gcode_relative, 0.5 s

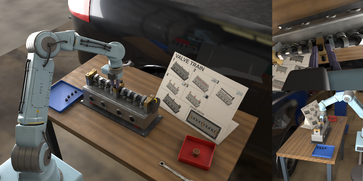R 577 10 190, 0 0 -100, 3 100 0, 21. Base. Camera -224 -666 1030, 63 44 -64, 57 -82 0

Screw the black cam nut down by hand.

G91 G1 X9.4 Y2.2 Z0.5 A-0.1 B0.0 C52.9 S21.1
